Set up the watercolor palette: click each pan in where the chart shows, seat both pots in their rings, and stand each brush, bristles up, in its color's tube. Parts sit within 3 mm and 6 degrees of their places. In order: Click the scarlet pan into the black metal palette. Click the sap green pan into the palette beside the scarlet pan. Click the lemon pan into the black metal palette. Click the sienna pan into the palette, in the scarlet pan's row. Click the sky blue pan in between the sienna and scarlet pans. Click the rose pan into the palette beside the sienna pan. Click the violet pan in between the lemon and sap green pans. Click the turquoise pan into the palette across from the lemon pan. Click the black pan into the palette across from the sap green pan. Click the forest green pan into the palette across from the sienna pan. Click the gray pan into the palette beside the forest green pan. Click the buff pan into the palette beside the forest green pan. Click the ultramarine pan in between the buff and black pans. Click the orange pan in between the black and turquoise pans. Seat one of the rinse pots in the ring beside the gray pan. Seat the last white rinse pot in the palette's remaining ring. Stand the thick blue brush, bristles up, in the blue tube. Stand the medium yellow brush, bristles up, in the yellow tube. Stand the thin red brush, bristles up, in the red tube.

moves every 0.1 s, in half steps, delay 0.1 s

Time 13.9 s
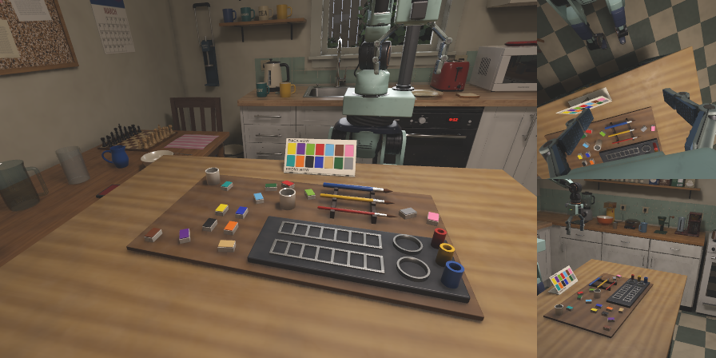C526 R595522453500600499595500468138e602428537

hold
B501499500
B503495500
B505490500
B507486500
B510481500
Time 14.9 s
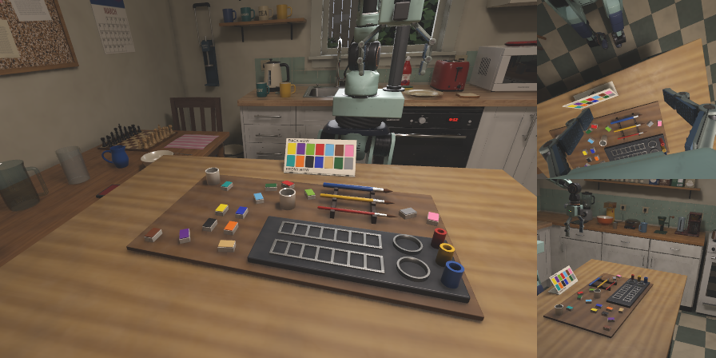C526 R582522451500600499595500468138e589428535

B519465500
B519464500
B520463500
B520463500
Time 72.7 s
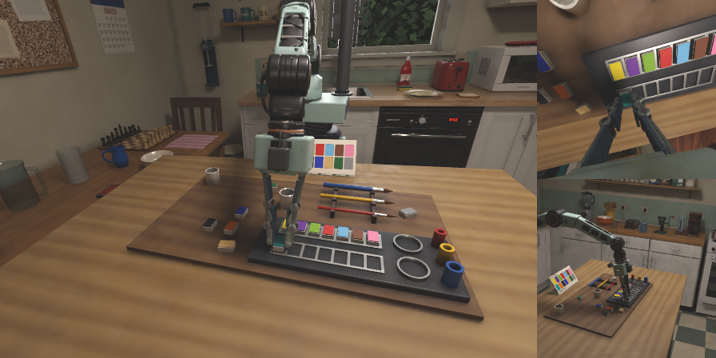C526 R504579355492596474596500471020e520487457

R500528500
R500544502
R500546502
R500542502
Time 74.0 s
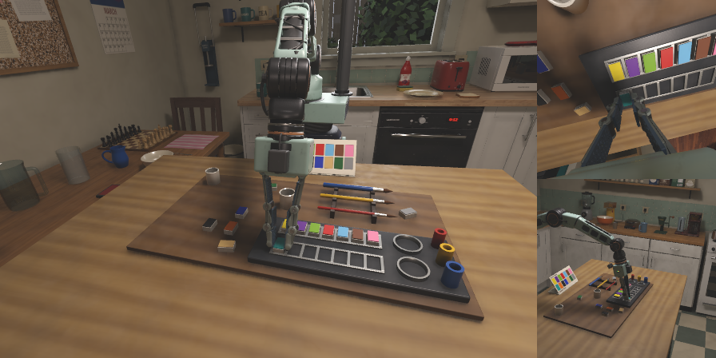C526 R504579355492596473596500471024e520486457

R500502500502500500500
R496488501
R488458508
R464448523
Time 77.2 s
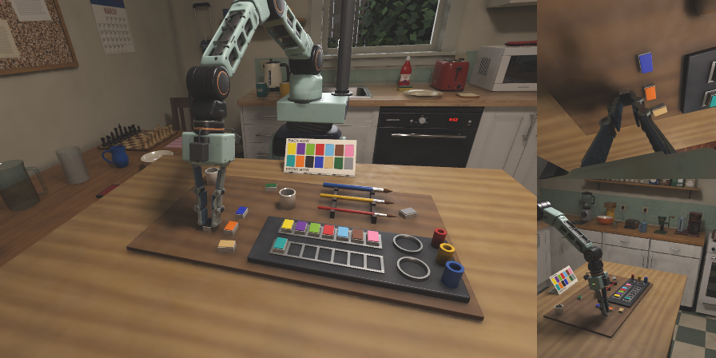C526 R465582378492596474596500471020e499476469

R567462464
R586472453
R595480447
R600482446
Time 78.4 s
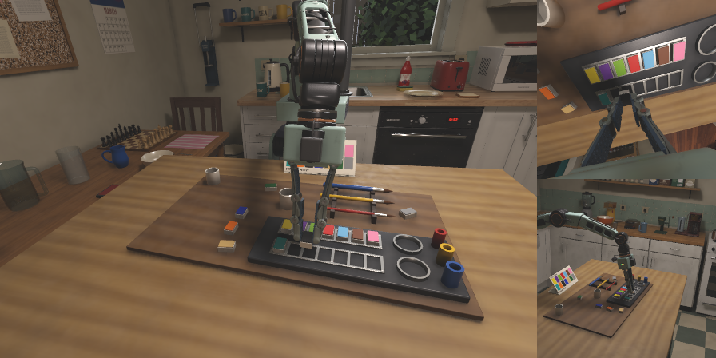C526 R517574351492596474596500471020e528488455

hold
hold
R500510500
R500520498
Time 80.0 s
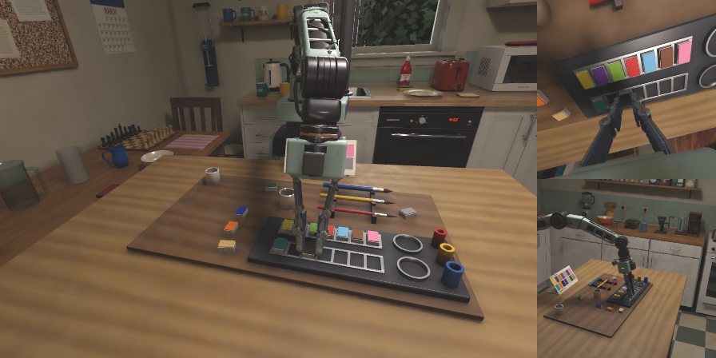C526 R517579351492596473596500471020e528491454

hold
R500494500500500500511
hold
hold
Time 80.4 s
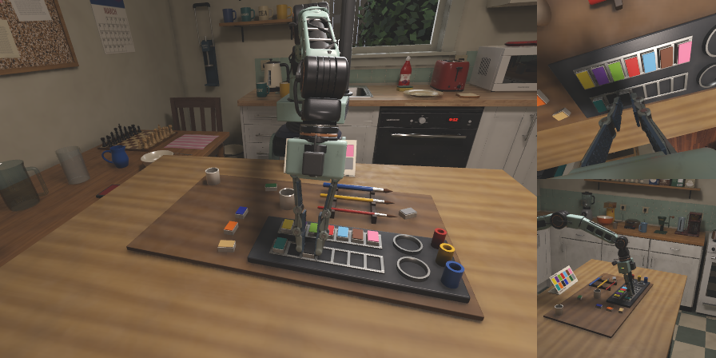C526 R517578351492596473596500471023e528490454

R502502502
R498490510502506500500
R494464525500514500500
R488452553498528500500e503412533
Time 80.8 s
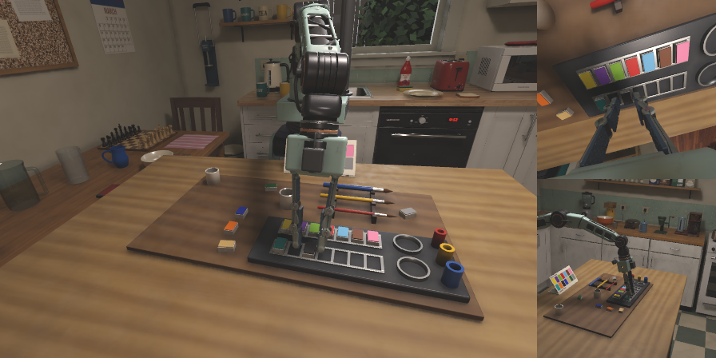C526 R517576352491596474595500468031e529489455

R477462585498546502500
R470478608500558502500
R471488614500562502500
R470494616499562504500
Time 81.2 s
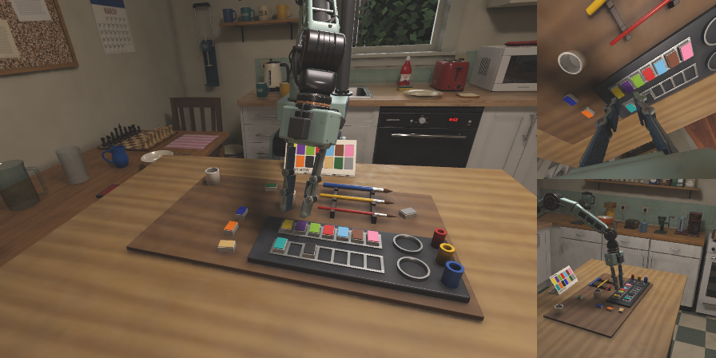C526 R512569371482595477578499437031e532468465

R473496615499562504500
R473496615501562504500
R470496616502564502500
R471502614502564502500
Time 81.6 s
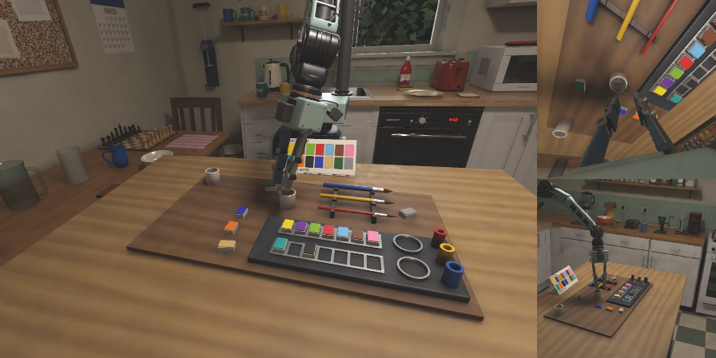C526 R506568396471595486541499409031e541454475

R472512611501560504500
R478528589503548505500
R485546560503534503500
R492544529504518501500
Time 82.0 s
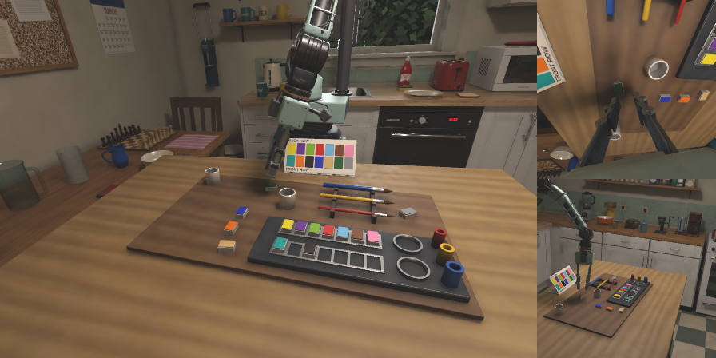C526 R500572417466594498503499400031e547450481

R498524510502506500500
hold
hold
hold
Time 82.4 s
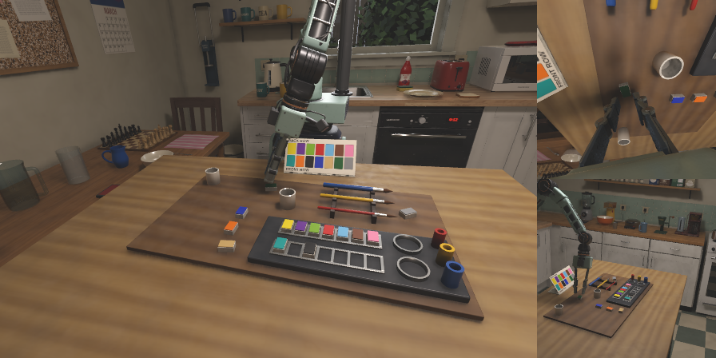C526 R500577419466594501497500400031e548452479

R500512498
R502524498
R500528500
R500524500
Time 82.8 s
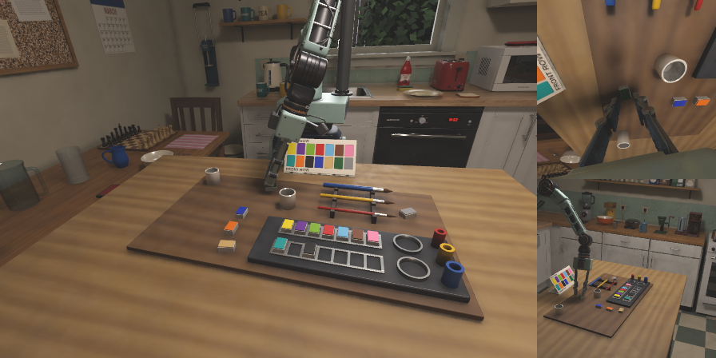C526 R500580419466594501498500400031e548453477

R500516500
R500506500500500500469
hold
hold
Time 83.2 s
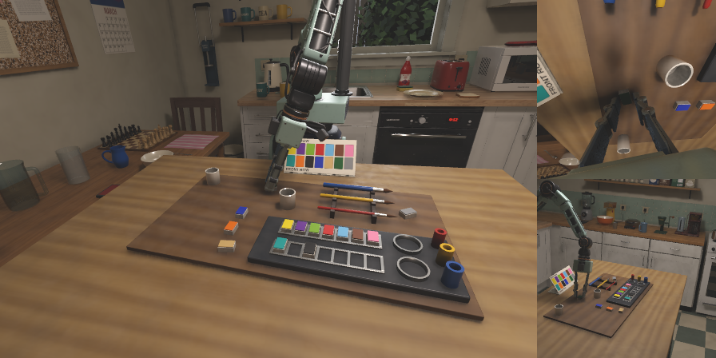C526 R500583419466594501498500400028e548455475

R500500500
hold
hold
R500494500
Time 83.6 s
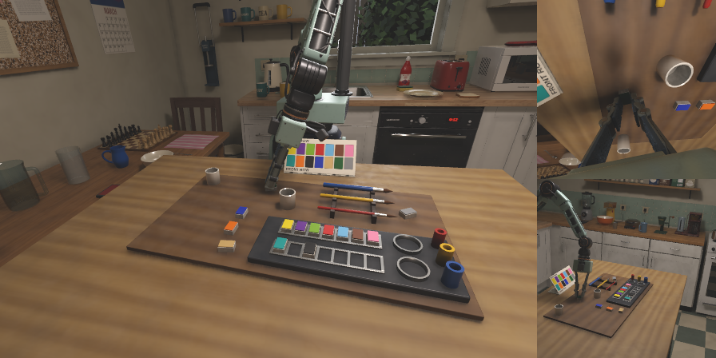C526 R500583419466594501498500400020e548455475

R503468495500498500500
R507440485500492500500
R522434456500478500500
R537446424500464500500
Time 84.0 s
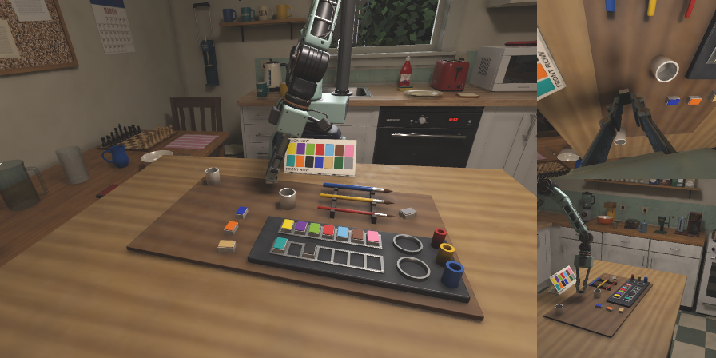C526 R501574417466594499502500400020e548452479

R546470402500454500500
R549494396500448500500
R552506395500446500500
R552506393498446500500
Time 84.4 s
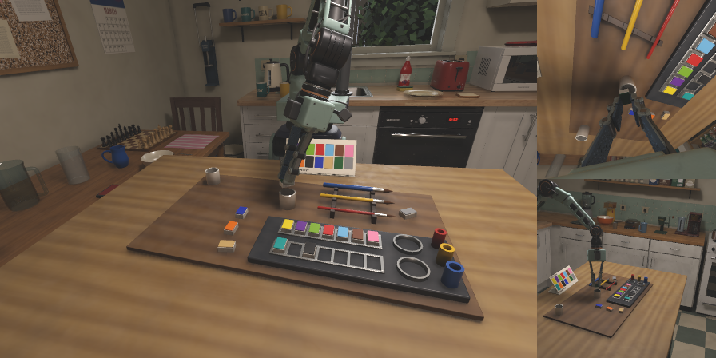C526 R511569396468594488537501407020e548454477

R555506391498446500500
R552506393498446498500
R553506391498446498500
R552506393498446498500
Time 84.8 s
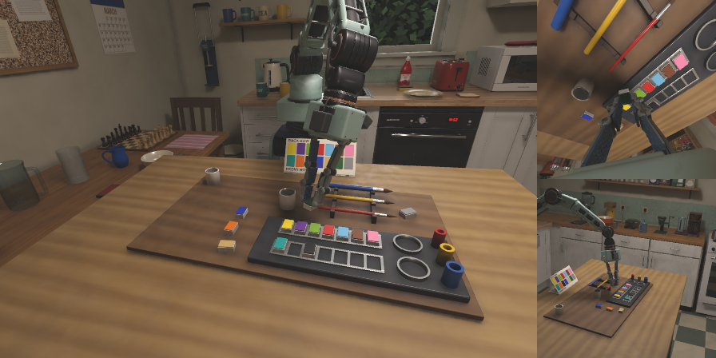C526 R523570373475594477570501429020e545463468

R554508393498446500500
R551512397496448499500
R541518415496458499500
R528522437498468498500
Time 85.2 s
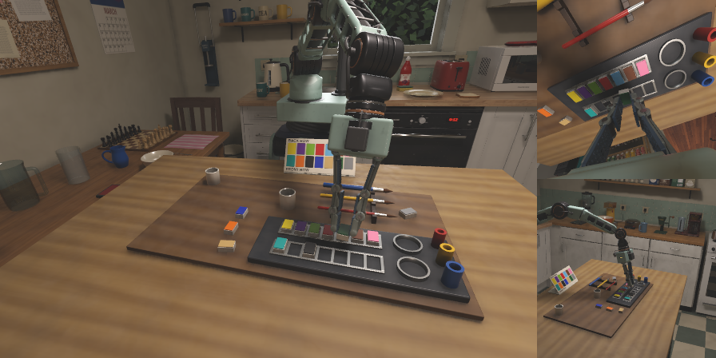C526 R535571351486594470592501460020e541480458

R516516467498484500500
R505508489498494500500
hold
hold
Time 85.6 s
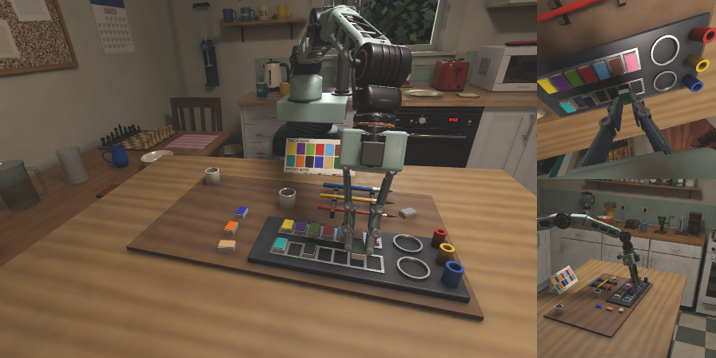C526 R537574345490594468596500471020e540492453

R500512500
R500520500
R500520498
R500516500
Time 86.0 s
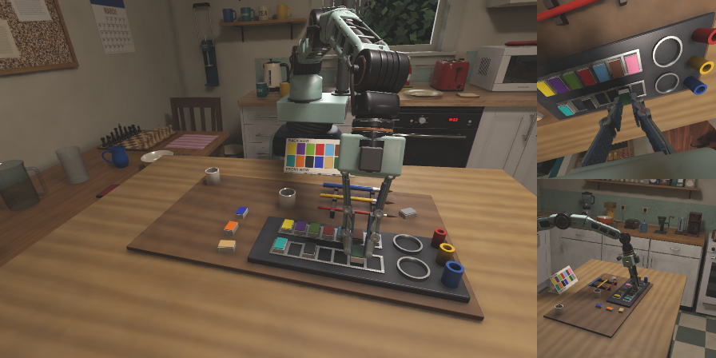C526 R537577345490594468596500471020e539493453

R502514500
R500516500
R500530500
R500546502
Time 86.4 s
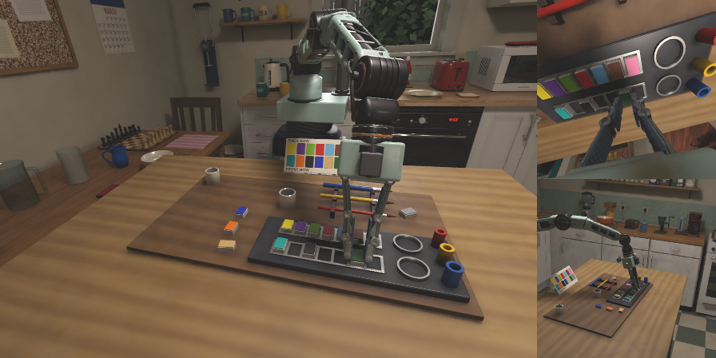C526 R537578345490594467596500471020e540494453

R500548502
R500544500
R500524500
R500502500
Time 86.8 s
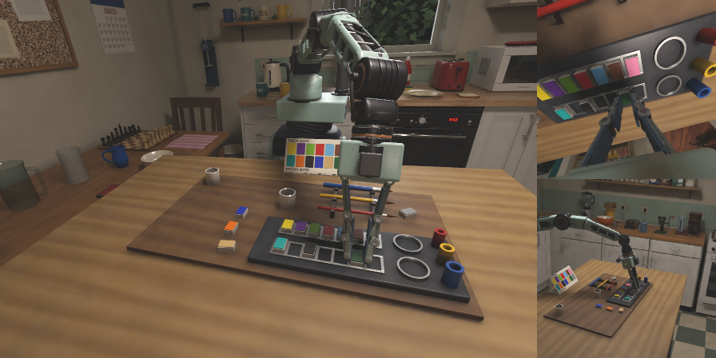C526 R537579345490593466596500471020e540494453

R500498500
hold
hold
R500498500500500498511
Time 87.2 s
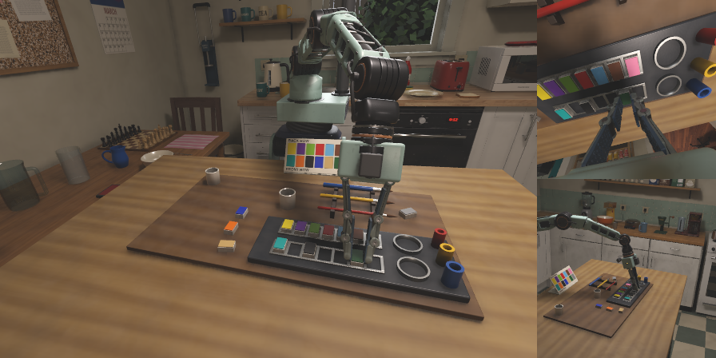C526 R537579345490594467596500471020e540494453

hold
R500498502502500500500
hold
R505490505500498500500
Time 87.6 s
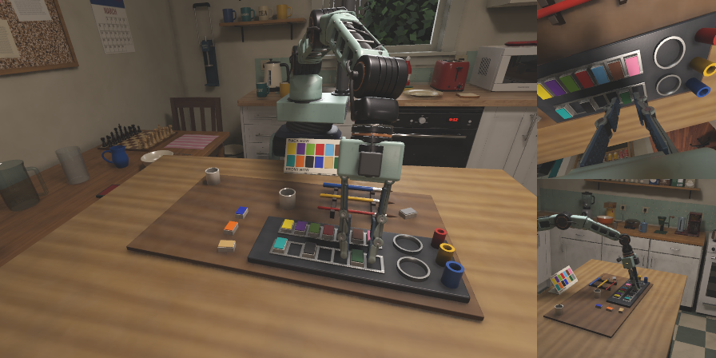C526 R537578345490594467596500471031e539493453

R515468514500494500500
R534458532502486498503
R557470556504476499500
R571488571504470499504
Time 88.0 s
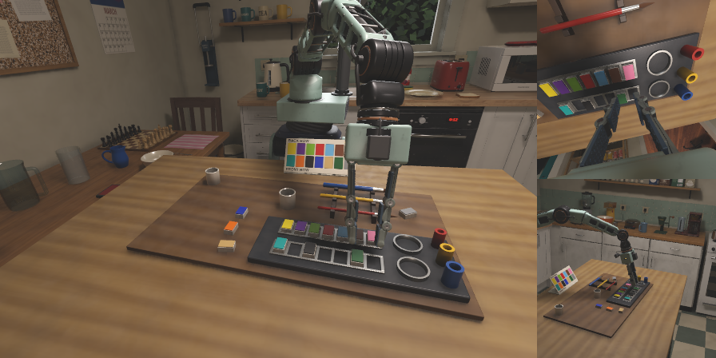C526 R543572350493594467598500478034e540485456

R578498574504468499500
R578504574506468499503
R580508575506468499500
R578508574504468499500
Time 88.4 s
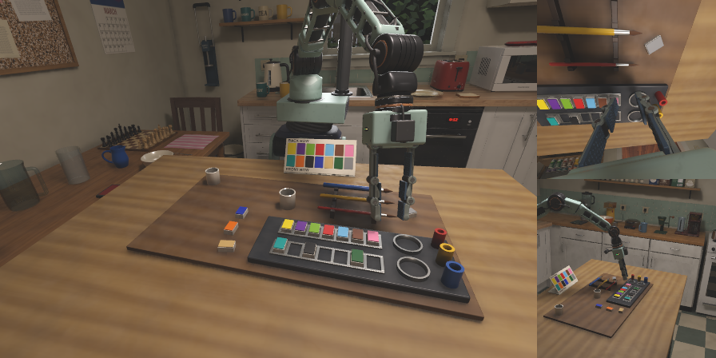C526 R559572366501595469600500502039e542469464

R578508574504468501500
R566512566506472501503
R550520550506478499500
R529520529504486499500
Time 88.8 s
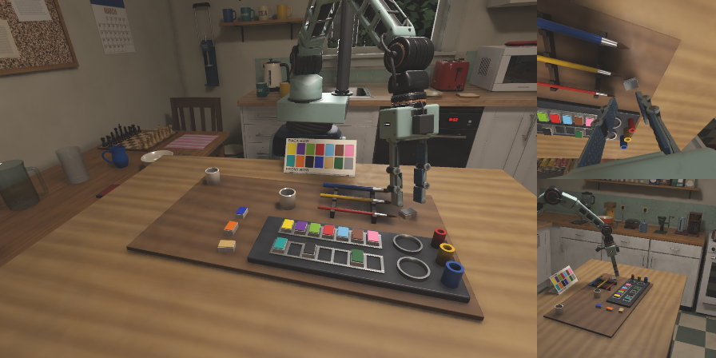C526 R575574381506596472597501524042e545461470

R513512513
hold
R500500498500500500500
hold
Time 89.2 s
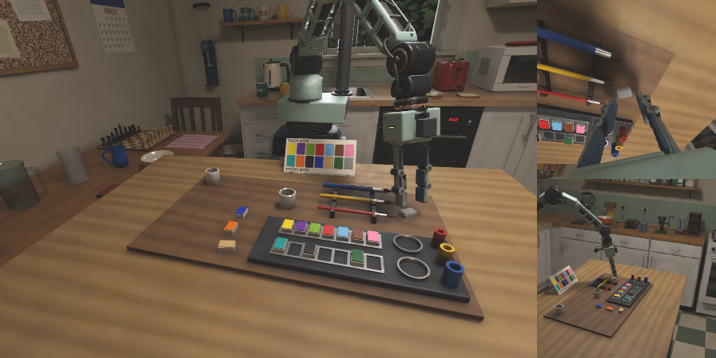C526 R577577384508596474596500528042e546461470

R498506500
R496516499
R497524497
R498526498
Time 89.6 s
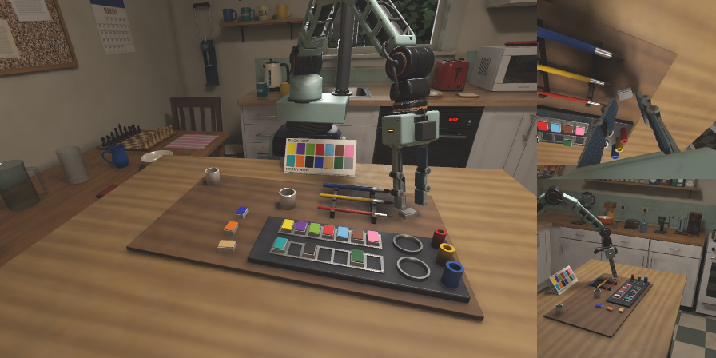C526 R577579383508596474596500528042e546462469

R500522500
hold
R500502500500500500460
R500500500500500500460
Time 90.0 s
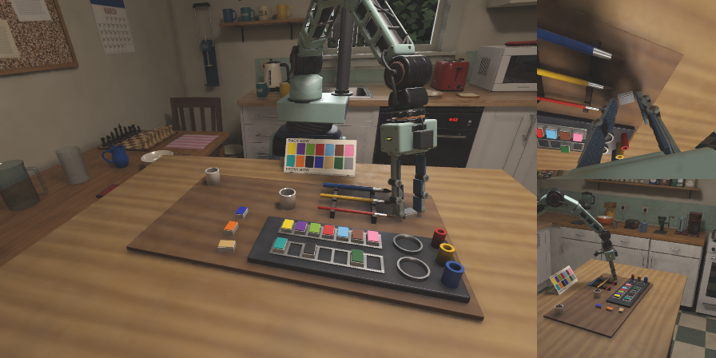C526 R577582383508596474596500528042e546464468

R502500500500500500460
hold
hold
hold
